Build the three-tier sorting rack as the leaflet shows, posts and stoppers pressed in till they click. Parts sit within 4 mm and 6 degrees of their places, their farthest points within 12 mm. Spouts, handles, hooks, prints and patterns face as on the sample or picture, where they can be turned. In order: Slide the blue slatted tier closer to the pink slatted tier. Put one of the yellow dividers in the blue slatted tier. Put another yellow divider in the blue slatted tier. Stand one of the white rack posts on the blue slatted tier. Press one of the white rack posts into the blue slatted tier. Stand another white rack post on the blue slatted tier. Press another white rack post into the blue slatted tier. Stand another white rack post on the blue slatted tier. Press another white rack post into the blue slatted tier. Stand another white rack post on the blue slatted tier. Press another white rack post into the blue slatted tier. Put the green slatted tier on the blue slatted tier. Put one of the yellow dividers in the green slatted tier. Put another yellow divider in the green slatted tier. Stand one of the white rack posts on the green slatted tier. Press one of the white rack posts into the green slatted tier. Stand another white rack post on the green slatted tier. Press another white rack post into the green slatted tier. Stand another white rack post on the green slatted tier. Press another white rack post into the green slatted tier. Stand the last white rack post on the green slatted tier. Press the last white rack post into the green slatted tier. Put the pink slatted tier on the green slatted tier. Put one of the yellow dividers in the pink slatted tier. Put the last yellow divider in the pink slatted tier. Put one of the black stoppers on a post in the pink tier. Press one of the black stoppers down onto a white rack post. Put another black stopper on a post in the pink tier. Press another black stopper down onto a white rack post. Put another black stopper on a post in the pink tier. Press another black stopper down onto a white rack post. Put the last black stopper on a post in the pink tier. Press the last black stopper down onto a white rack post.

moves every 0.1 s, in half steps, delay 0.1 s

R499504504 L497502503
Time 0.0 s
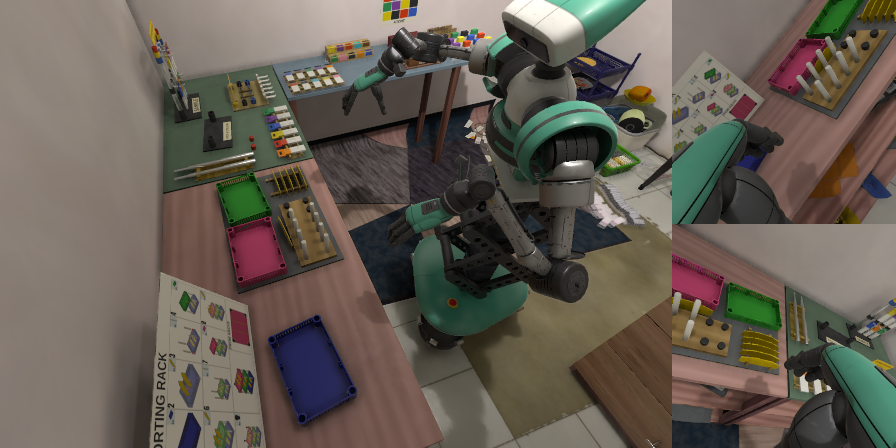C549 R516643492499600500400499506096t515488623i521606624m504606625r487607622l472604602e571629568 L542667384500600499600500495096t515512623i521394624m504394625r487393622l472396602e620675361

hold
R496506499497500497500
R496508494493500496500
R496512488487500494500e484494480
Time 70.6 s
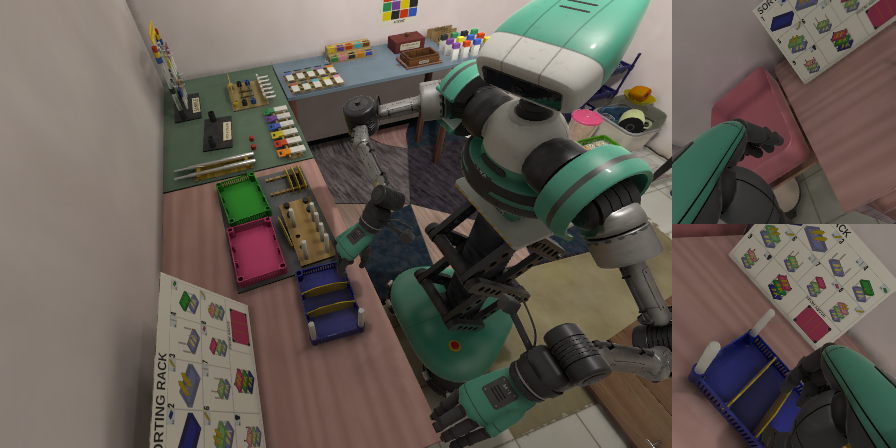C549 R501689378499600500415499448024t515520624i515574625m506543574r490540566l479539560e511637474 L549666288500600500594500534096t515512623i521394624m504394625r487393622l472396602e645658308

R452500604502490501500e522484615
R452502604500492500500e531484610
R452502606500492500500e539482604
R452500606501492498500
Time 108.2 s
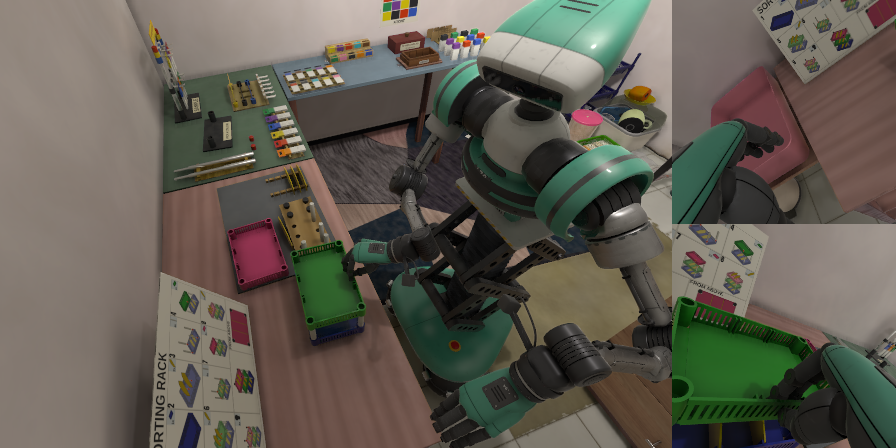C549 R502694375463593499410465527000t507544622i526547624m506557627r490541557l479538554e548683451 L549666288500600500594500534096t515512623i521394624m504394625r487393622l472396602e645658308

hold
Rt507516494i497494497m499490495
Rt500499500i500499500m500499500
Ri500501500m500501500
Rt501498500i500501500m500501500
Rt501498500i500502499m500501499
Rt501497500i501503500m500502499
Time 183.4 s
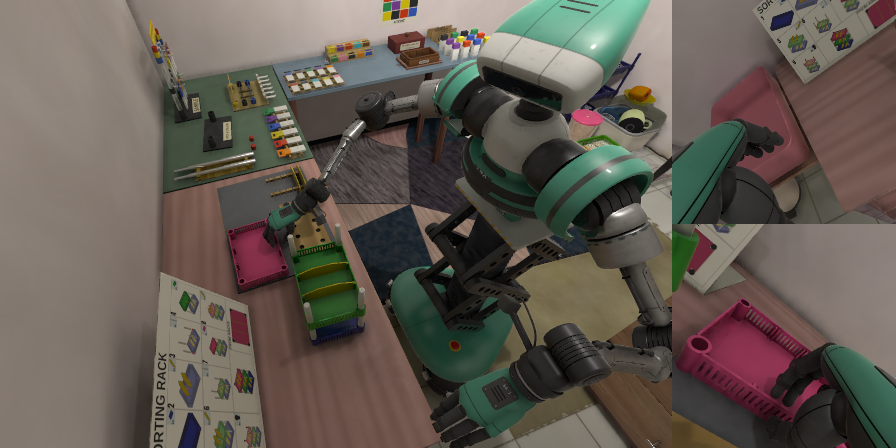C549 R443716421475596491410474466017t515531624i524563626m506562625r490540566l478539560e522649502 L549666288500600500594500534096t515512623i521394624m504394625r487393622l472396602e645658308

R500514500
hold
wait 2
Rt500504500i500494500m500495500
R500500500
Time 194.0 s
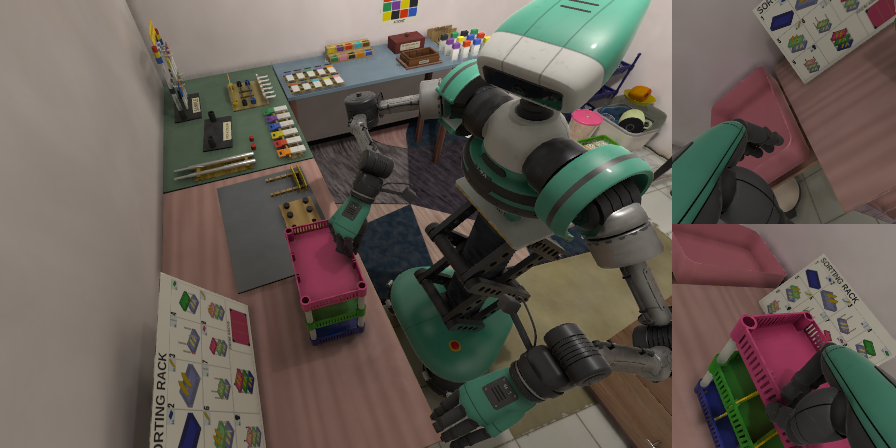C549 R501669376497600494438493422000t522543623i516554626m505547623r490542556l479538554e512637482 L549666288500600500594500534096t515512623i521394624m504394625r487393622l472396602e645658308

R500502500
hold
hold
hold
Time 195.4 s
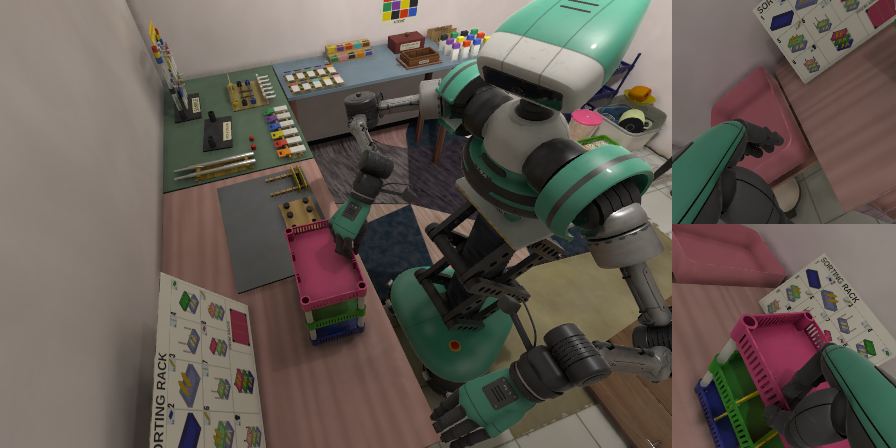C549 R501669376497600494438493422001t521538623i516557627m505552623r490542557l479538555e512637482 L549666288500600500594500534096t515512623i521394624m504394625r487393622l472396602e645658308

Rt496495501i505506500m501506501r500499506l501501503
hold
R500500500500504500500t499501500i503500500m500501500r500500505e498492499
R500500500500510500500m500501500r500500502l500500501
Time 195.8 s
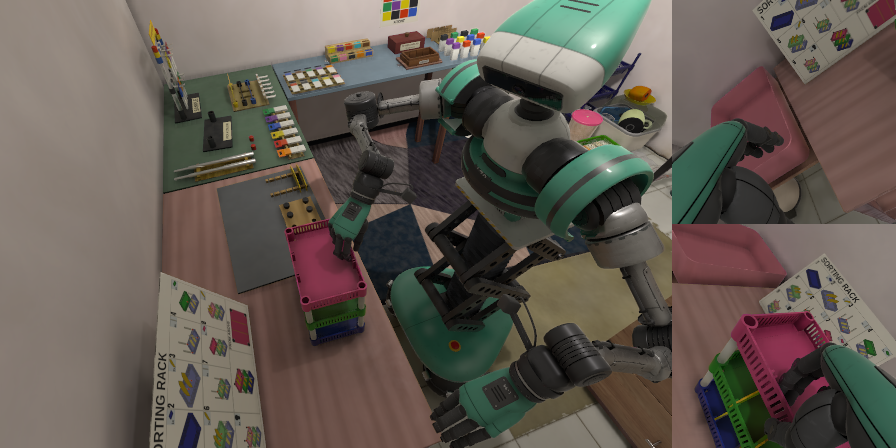C549 R501669376497600494438493422020t516529625i521565625m506563625r490540563l479539558e512637482 L549666288500600500594500534096t515512623i521394624m504394625r487393622l472396602e645658308

R500498500500518500500r500500502
R502498501500524500500
R500496500500530500500
R500492500500530500500
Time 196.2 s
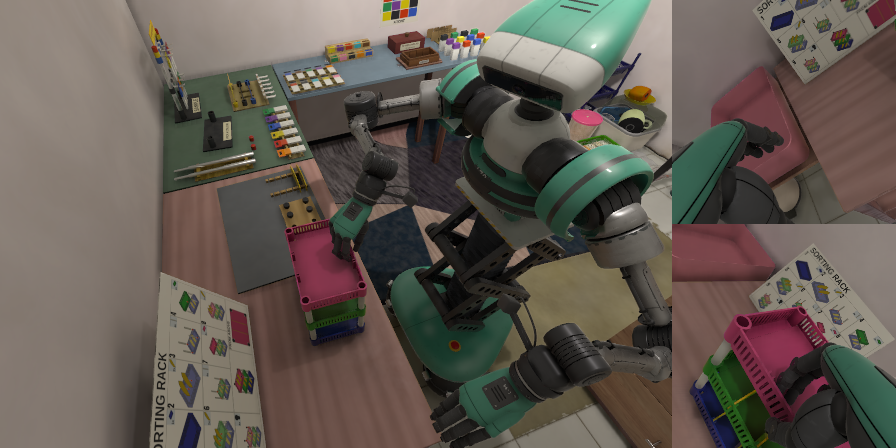C549 R501669376497600494429493430020t515530624i523565625m506564625r490540566l478539559e512637481 L549666288500600500594500534096t515512623i521394624m504394625r487393622l472396602e645658308

R502486501500520500500
R502480501
R500476500
R500476500
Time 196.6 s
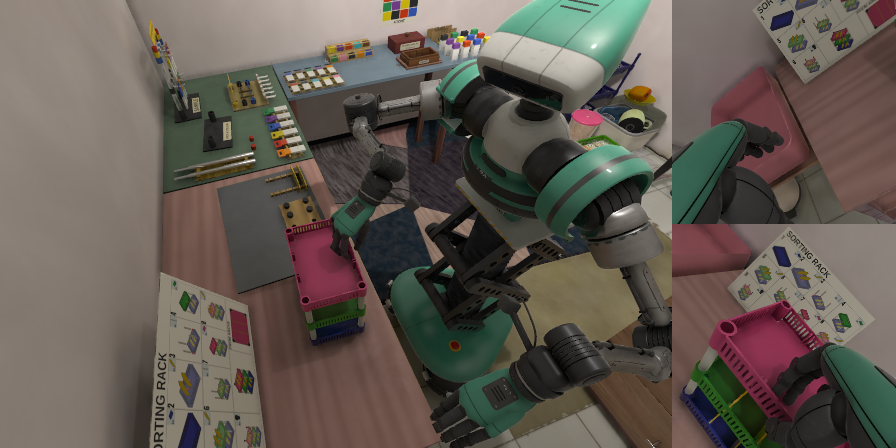C549 R502666376496600494420493441020t515530624i523565625m506564625r490540566l478539559e511635477 L549666288500600500594500534096t515512623i521394624m504394625r487393622l472396602e645658308

R500484500
hold
hold
hold
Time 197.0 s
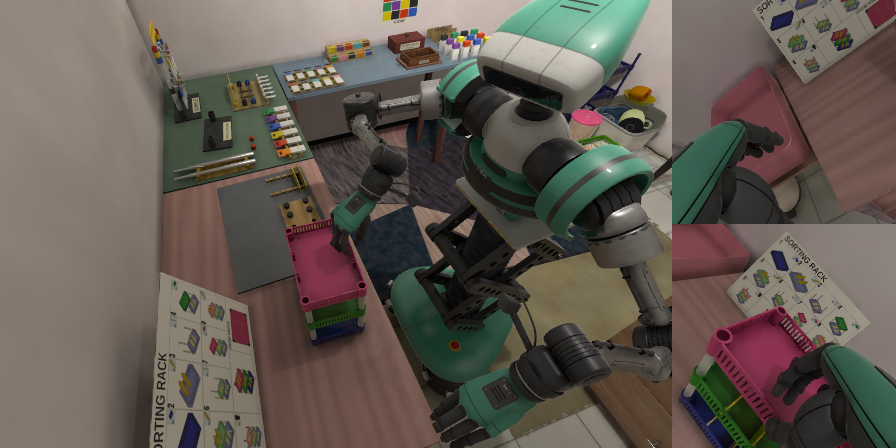C549 R502663376496600495420493440020t515530624i523565625m506564625r490540566l478539559e511635477 L549666288500600500594500534096t515512623i521394624m504394625r487393622l472396602e645658308

Re501512496
Re508544488
Re517570480
Re523578474
Re529578470
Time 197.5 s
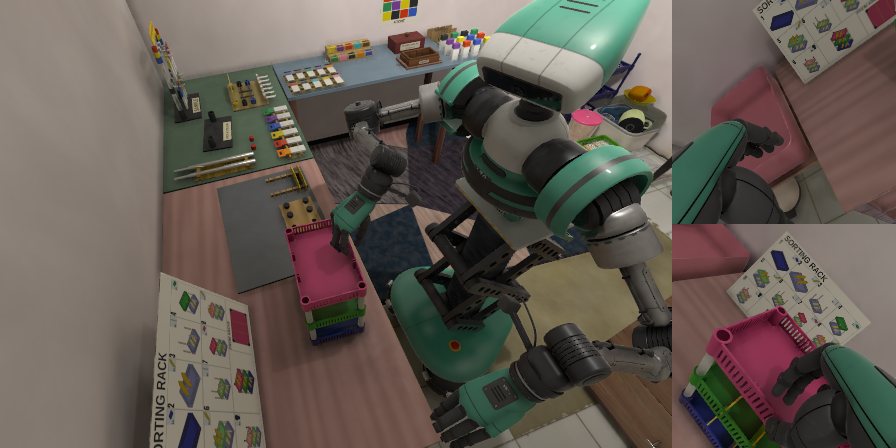C549 R502663376496600495420493440020t515530624i523565625m506564625r490540566l478539559e513642475 L549666288500600500594500534096t515512623i521394624m504394625r487393622l472396602e645658308

Re533576465
Re538572462
Re543568460
Re540556463
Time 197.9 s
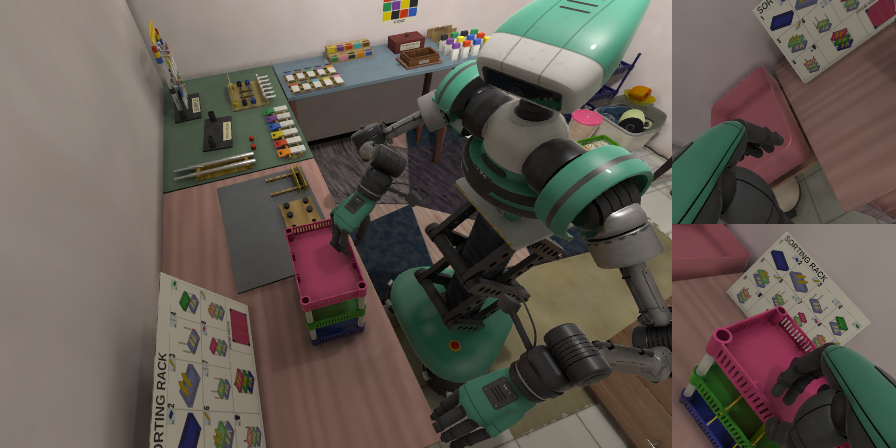C549 R501663376496600494420494440020t515530624i523565625m506564625r490540566l478539559e519658468 L549666288500600500594500534096t515512623i521394624m504394625r487393622l472396602e645658308

R502502501
hold
hold
hold
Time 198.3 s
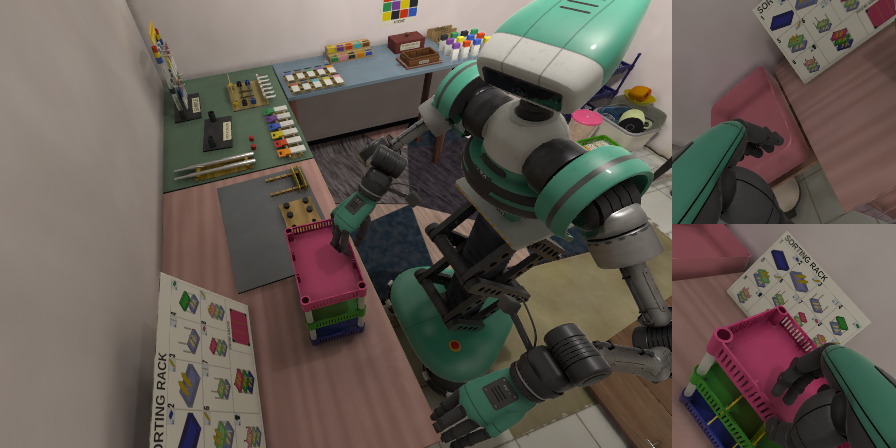C549 R502664376496600494420493440020t515530624i523565625m506564625r490540566l478539559e524665464 L549666288500600500594500534096t515512623i521394624m504394625r487393622l472396602e645658308

R500486500
R498470506502502501500
R486460529
R474460559500504500500
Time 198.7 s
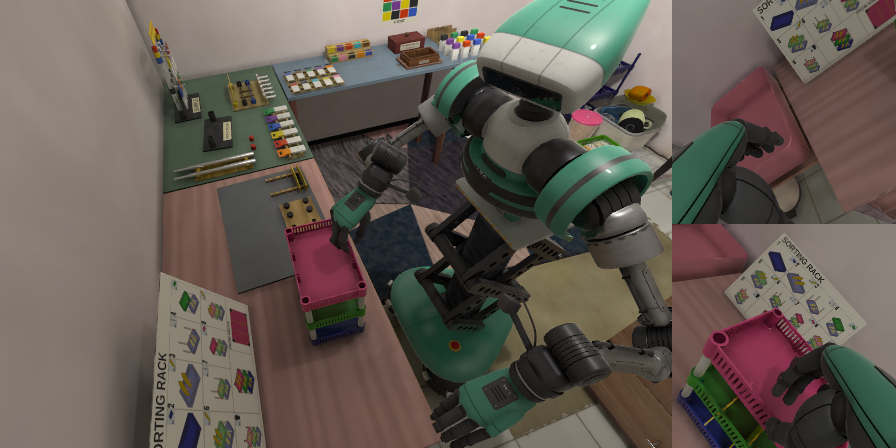C549 R501660377496600495420494441020t515530624i523565625m506564625r490540566l479539559e523664463 L549666288500600500594500534096t515512623i521394624m504394625r487393622l472396602e645658308

R461472586500506500500
R453484602500508500500
R451496608500506500500
R451504608503506499500
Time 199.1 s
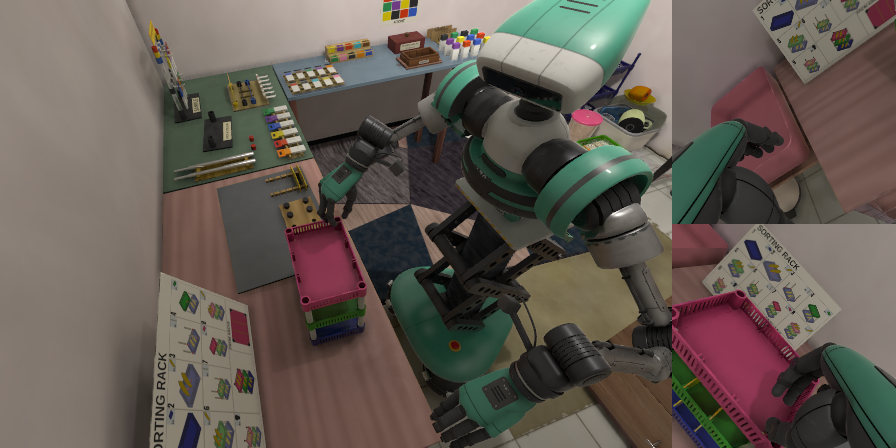C549 R493655395495600495417493444020t515530624i523565625m506564625r490540566l479539559e522663473 L549666288500600500594500534096t515512623i521394624m504394625r487393622l472396602e645658308

R452518604503506499500
R453532602502508501500
R455544601500508500500
R456548599500506500500
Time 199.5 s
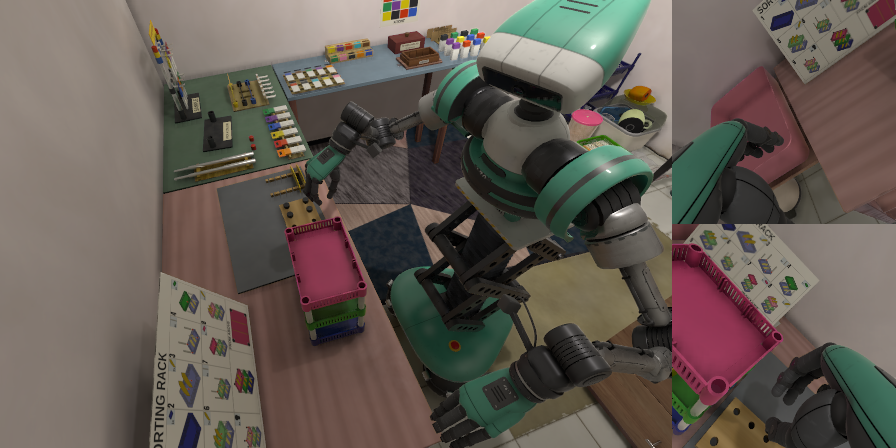C549 R483660416495600496415494448020t515530624i523565625m506564625r490540566l479539559e527665491 L549666288500600500594500534096t515512623i521394624m504394625r487393622l472396602e645658308

R457550597502506501500
R455550597502506501500
R455550597502506501500
R454550599502506501500
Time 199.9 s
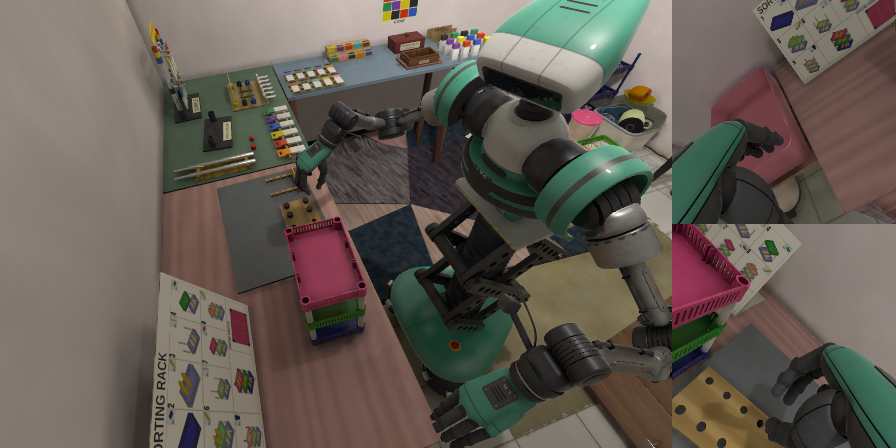C549 R474670436495600496413494452020t515530624i523565625m506564625r490540566l479539559e538666508 L549666288500600500594500534096t515512623i521394624m504394625r487393622l472396602e645658308

R456548599502508501500
R456548599500508500500
R455550597500506500500
R455550597502506501500e532502519
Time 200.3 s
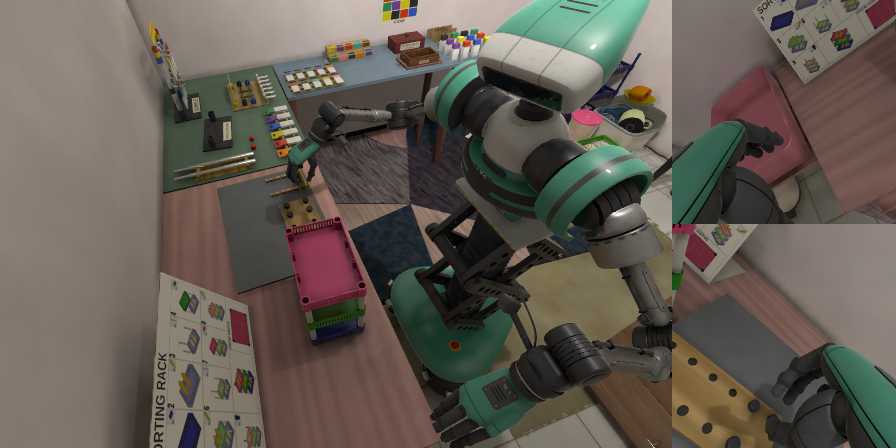C549 R465680457495600497410494456020t515530624i523565625m506564625r490540566l479539559e548665519 L549666288500600500594500534096t515512623i521394624m504394625r487393622l472396602e645658308

R455550597502508501500
R457550597502508501500
R457550597500506500500
R457548597502506501500
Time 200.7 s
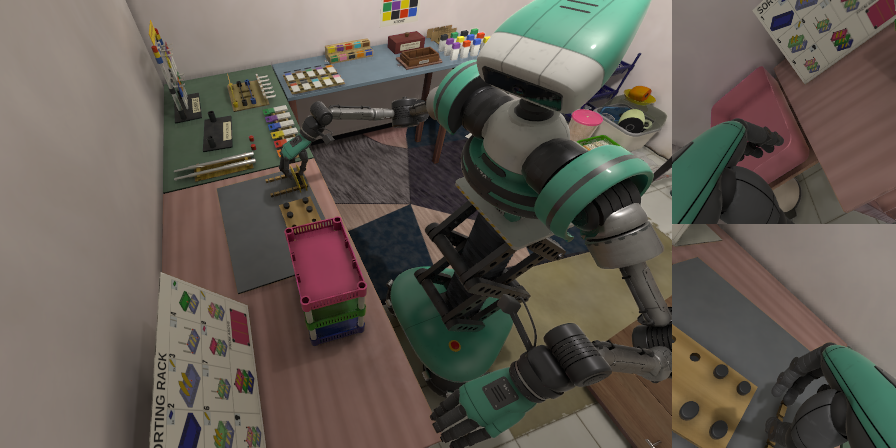C549 R455691477495600497408494460020t515530624i523565625m506564625r490540566l479539559e553665522 L549666288500600500594500534096t515512623i521394624m504394625r487393622l472396602e645658308

R459544592502506501500
R462540582502506501500
R471530560
R483518539502504501500
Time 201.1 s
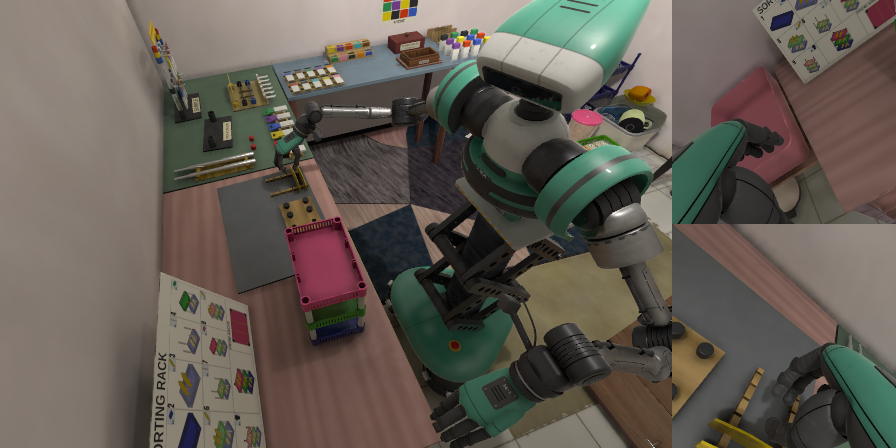C549 R447700495495600498407495464020t515530624i523565625m506564625r490540566l479539559e553664523 L549666288500600500594500534096t515512623i521394624m504394625r487393622l472396602e645658308

R492508516
hold
hold
hold
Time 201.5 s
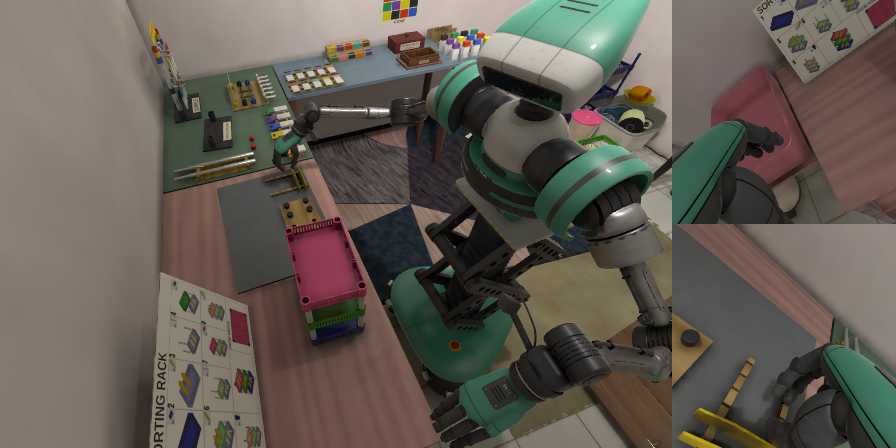C549 R445702498495600499406495465020t515530624i523565625m506564625r490540566l479539559e552664522 L549666288500600500594500534096t515512623i521394624m504394625r487393622l472396602e645658308

hold
R504506501502500494500t500503500i500497500m500498500
R509516505504500487500t500505500i500495500m500496500
R516528510508500477500i500495500m500496500
R520536511509500473500t500504499i500498499m500498499r500500499
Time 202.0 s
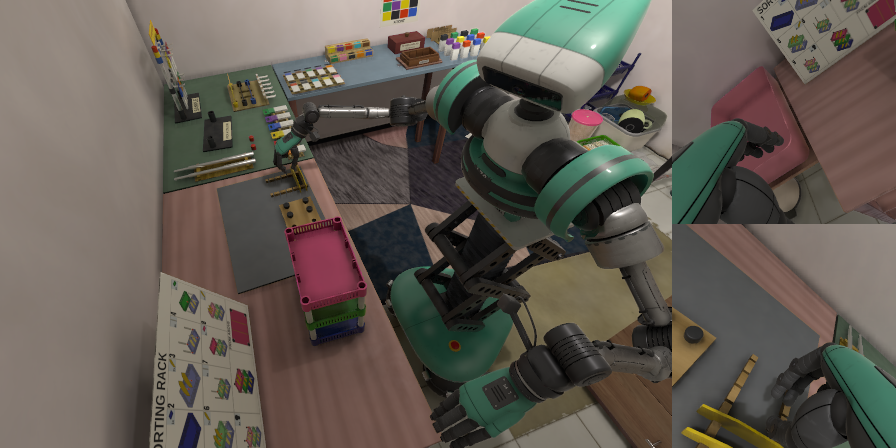C549 R447704499501600501406501465013t515533624i523561625m506561625r490540566l479539559e550663522 L549666288500600500594500534096t515512623i521394624m504394625r487393622l472396602e645658308

R515538507507500479500t500501500i500499500m500499500r500500499
R509538503504500489500t500502499i500498500m500499500
R504532501t500506498i500496499m500497499r500500498l500501498
R502526501501500498500t500499500i501500500m500499500r500500501l501500500
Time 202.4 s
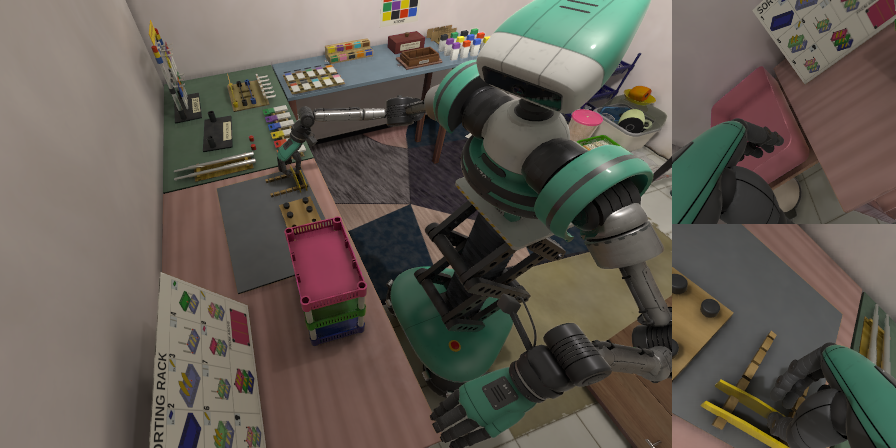C549 R450711500513599505407514465009t515535624i523559625m506560625r490540566l479539559e548663521 L549666288500600500594500534096t515512623i521394624m504394625r487393622l472396602e645658308

R500514500i500502500r500500501
Ri500502501l500500501
hold
hold
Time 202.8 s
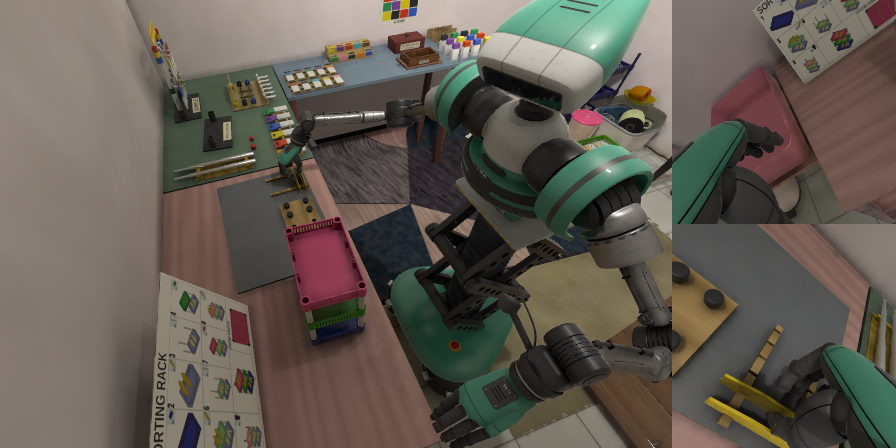C549 R450714500514599505407515465009t515535624i524559625m506559625r490540566l479539559e548664520 L549666288500600500594500534096t515512623i521394624m504394625r487393622l472396602e645658308

hold
R500500500t500504501i500494500m500496501
R500502500
Rt500504500i500494500m500495500
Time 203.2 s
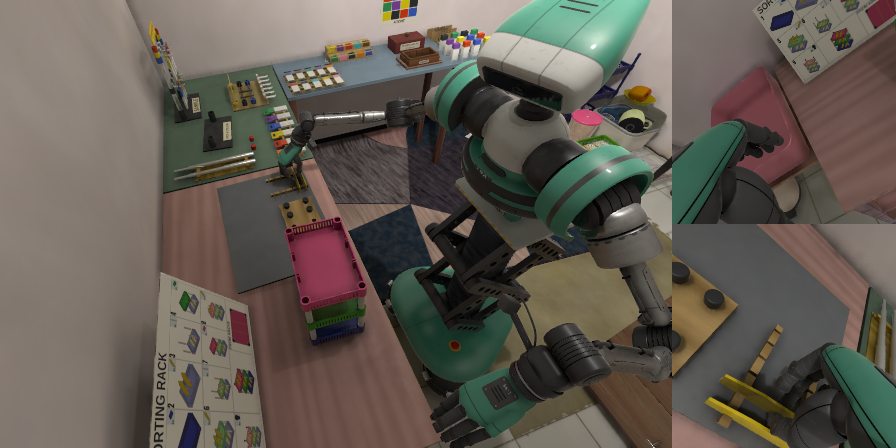C549 R450714500514599505407515465006t515536625i524556626m506557626r490540566l478539559e548664520 L549666288500600500594500534096t515512623i521394624m504394625r487393622l472396602e645658308

Rt500506500i500495500m500494500
R500500500t500504499i499498499m500498499
Rt500508497i499496498m500498498r500500498l501500498
Rt501512495i498495497m500497497r500500497
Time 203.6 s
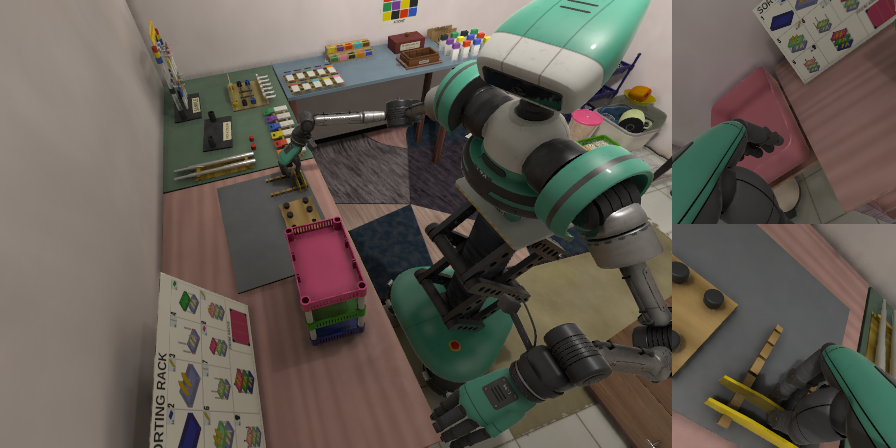C549 R450714500514599505407515465000t515538625i524553626m506553626r490540566l478539559e548664520 L549666288500600500594500534096t515512623i521394624m504394625r487393622l472396602e645658308

Rt501510496r500500497l501501497
Rt501510497i499493498m500495498r500500497
Ri499493498r500500497l501500498
Rr500500497l500500498
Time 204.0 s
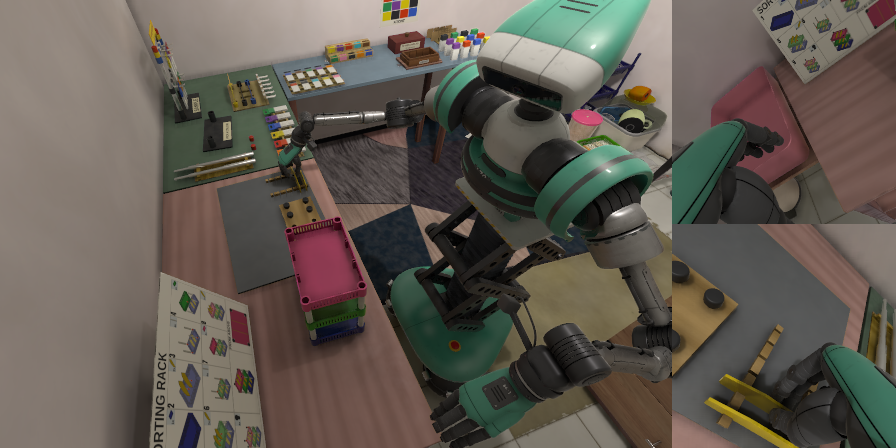C549 R450715500514599505407515465000t515540624i524554626m506554625r490540563l479540556e548664520 L549666288500600500594500534096t515512623i521394624m504394625r487393622l472396602e645658308

R502488501
R502470501r500501497l500500498
R501442498
R503420491500496500500r500501497l500501498
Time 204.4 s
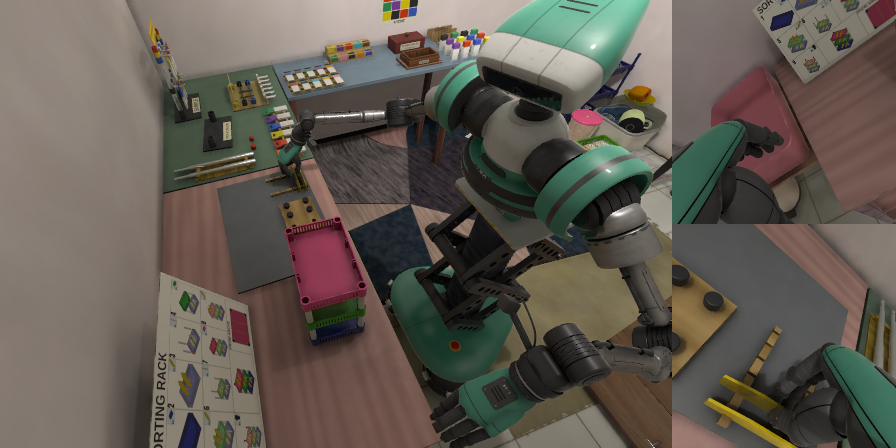C549 R450712500514599505407515465000t515539625i524553626m507553625r490540559l479540554e548663520 L549666288500600500594500534096t515512623i521394624m504394625r487393622l472396602e645658308

R510416463499486502500
R519424432499476504500
R524434411499470504500r500501499l500501499
R526438405497468503500
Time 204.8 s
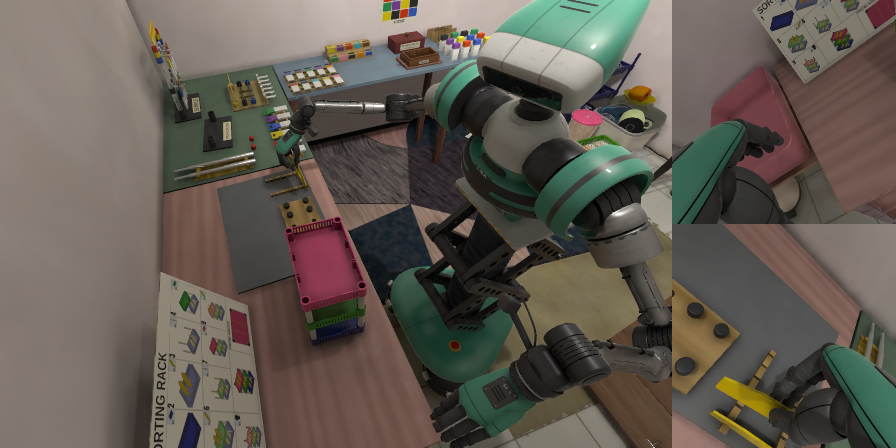C549 R452696493512599506411513457000t515539624i524553626m507553625r490541557l478541552e547659523 L549666288500600500594500534096t515512623i521394624m504394625r487393622l472396602e645658308

R528442404497466503500
R528444404497466503500r499501499
R528444404497466503500
R528442404495466503500
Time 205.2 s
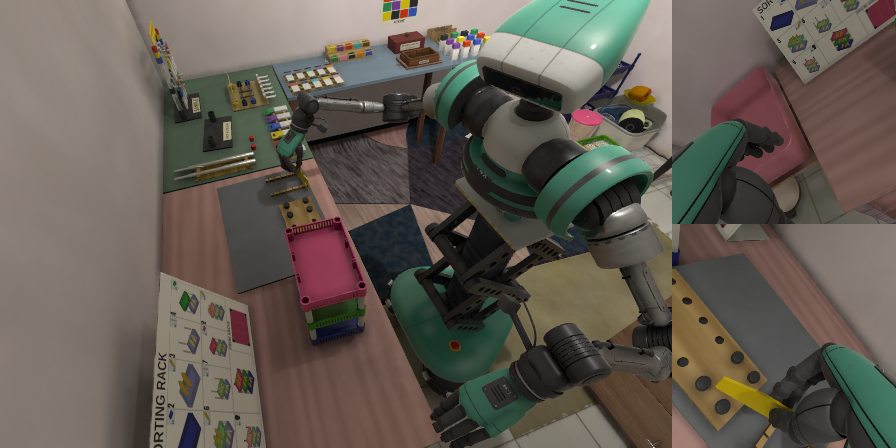C549 R458683471507600507425510435000t515539624i524553626m507553625r490542556l478542551e542659519 L549666288500600500594500534096t515512623i521394624m504394625r487393622l472396602e645658308

R528442404495466503500
R526442403495466503500
R526444403495466503500
R527444406495466503500
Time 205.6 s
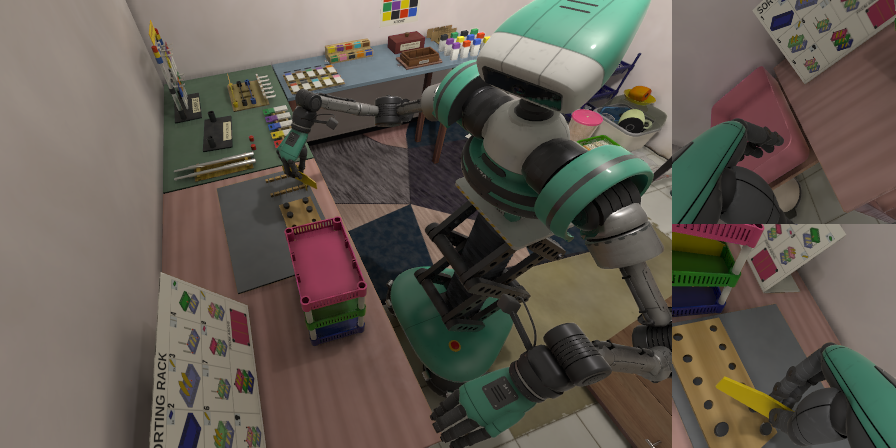C549 R463672454504600506440507420000t515539624i524553626m507553625r490543556l478542551e536658514 L549666288500600500594500534096t515512623i521394624m504394625r487393622l472396602e645658308

R527442406495468503500
R527442406495468503500
R526442403493466502500
R526444403493466502500
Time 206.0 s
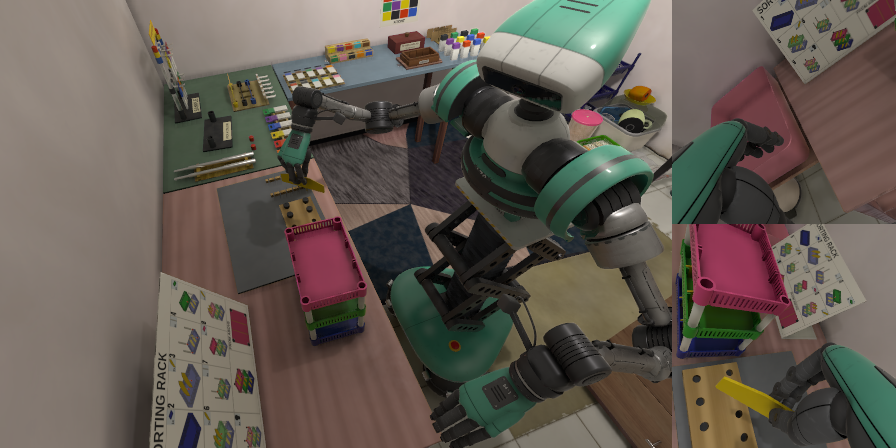C549 R469659432500600503464503407000t515539624i524553626m507553625r490543556l478542551e524656499 L549666288500600500594500534096t515512623i521394624m504394625r487393622l472396602e645658308

R527448401493466502500
R529454402496466501500
R530470398496464501500
R529486394494462500500
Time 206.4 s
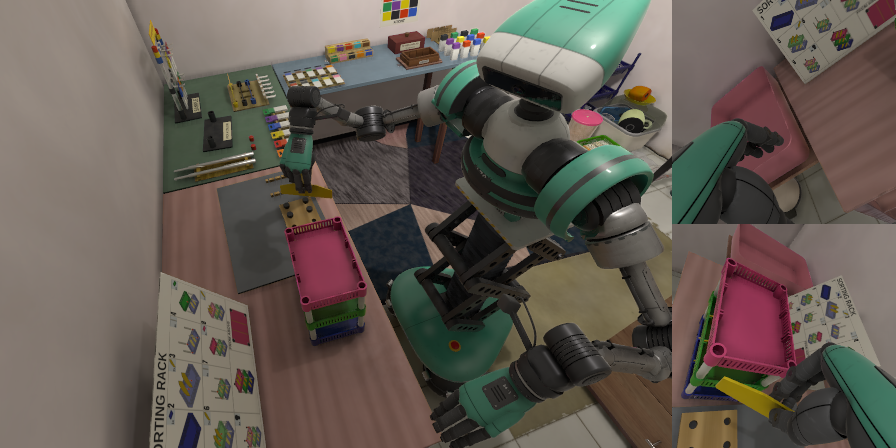C549 R475649411499600499488499401000t515539624i524553626m507553625r489543556l478542551e517652483 L549666288500600500594500534096t515512623i521394624m504394625r487393622l472396602e645658308

R530500392494462500500
R529506394494464500500t502510497
R526514403494466500500
R523522419494472500500
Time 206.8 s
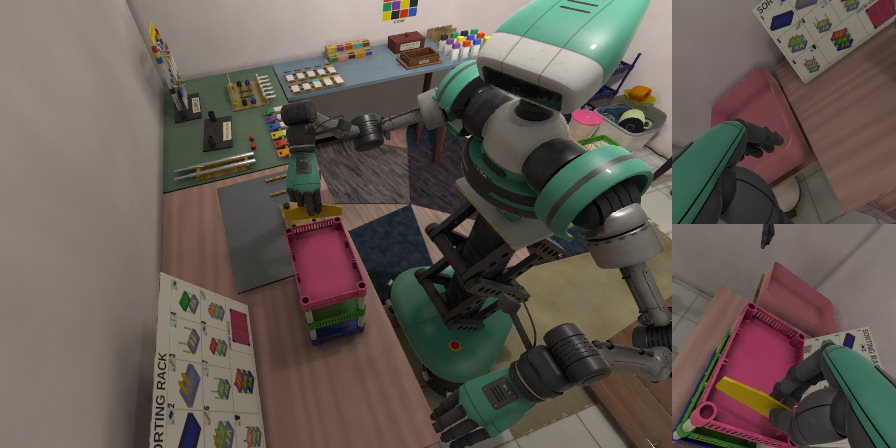C549 R480649391500600496511496401000t515539624i524553626m507553625r489543556l478542551e515650471 L549666288500600500594500534096t515512623i521394624m504394625r487393622l472396602e645658308

R515528450496482501500
R504528480
R501518498
hold
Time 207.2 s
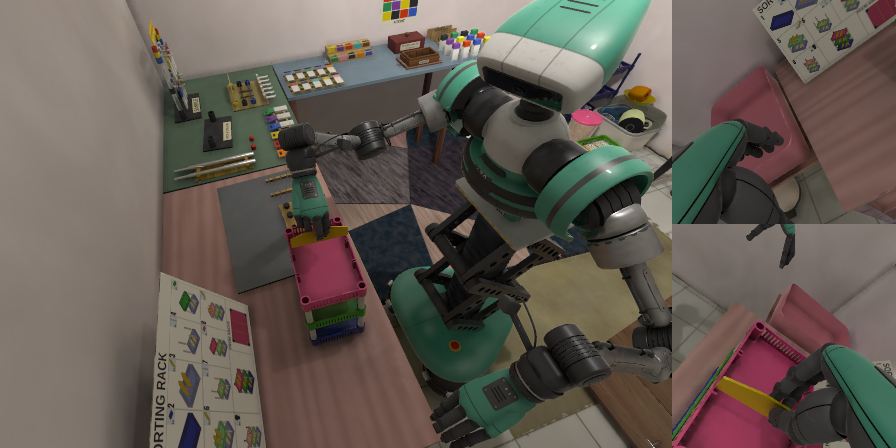C549 R483655380501600494526494404000t516540625i524553626m507553625r489543556l478542551e516651463 L549666288500600500594500534096t515512623i521394624m504394625r487393622l472396602e645658308

hold
hold
R496500499504502501500
R494502498508502501500
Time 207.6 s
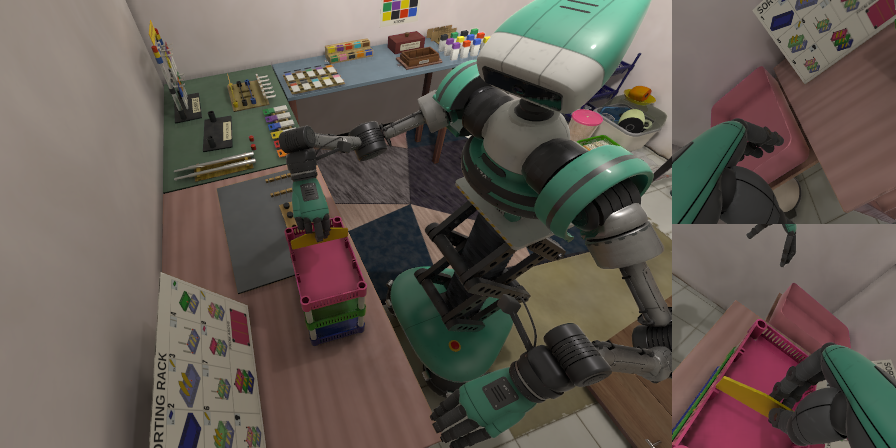C549 R483655380500600493525493403000t516540625i524553626m507553625r489543556l478542551e516651463 L549666288500600500594500534096t515512623i521394624m504394625r487393622l472396602e645658308

R497502497508502501500
R499504496
R501504496
R501504498
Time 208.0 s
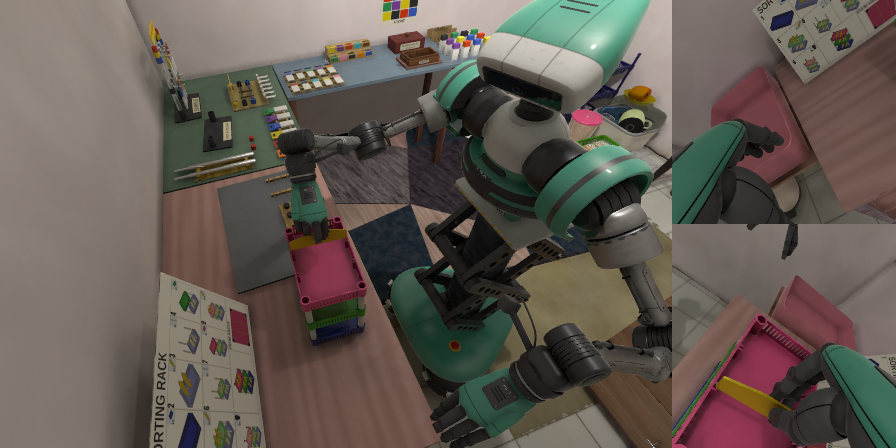C549 R482656379500600498524498403000t516540625i524553626m507553625r489543556l478542551e515649462 L549666288500600500594500534096t515512623i521394624m504394625r487393622l472396602e645658308

R501504498
R501506498
R501506496
R501506496
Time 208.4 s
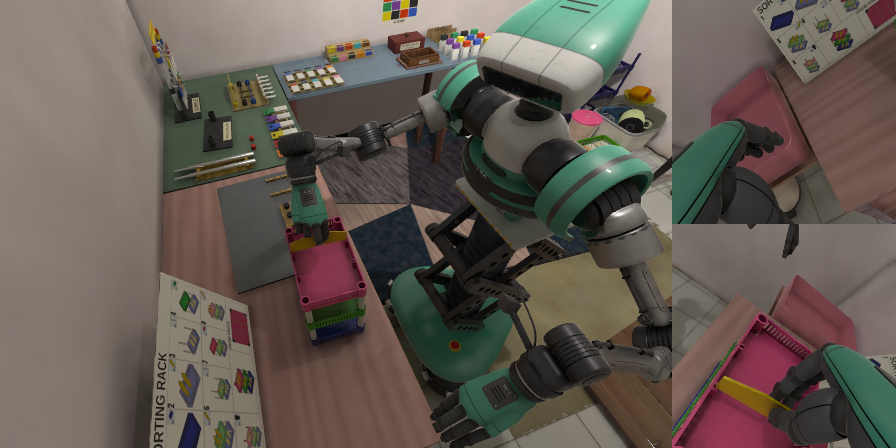C549 R483657379500600498524498403000t516540625i524553626m507553625r489543556l478542551e516650461 L549666288500600500594500534096t515512623i521394624m504394625r487393622l472396602e645658308

R503510499
R502512501
R500508500
hold
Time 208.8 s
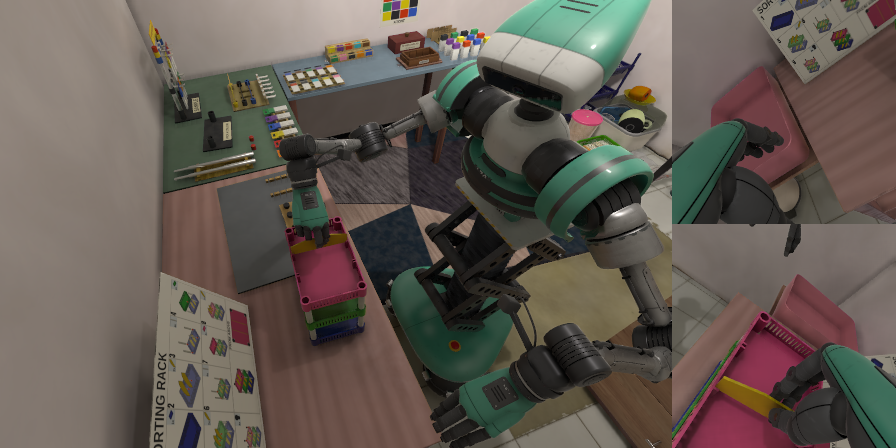C549 R483659378500600498524498403000t516540625i524553626m507554625r489543556l478542551e516651462 L549666288500600500594500534096t515512623i521394624m504394625r487393622l472396602e645658308

R500500500
hold
hold
R500506500
R500512500498500499500
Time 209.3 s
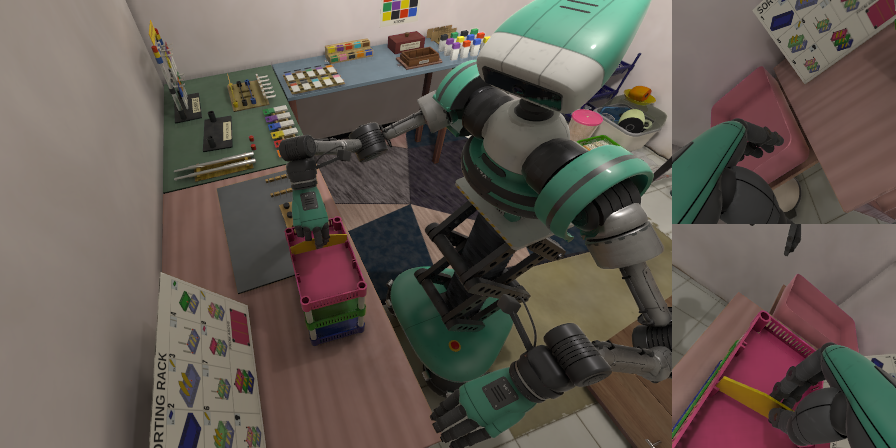C549 R483659378500600498524498403000t516540625i524553626m507554625r489543556l478542551e516651462 L549666288500600500594500534096t515512623i521394624m504394625r487393622l472396602e645658308

R499518502
R499520502
R499518502497500501500
R502516501
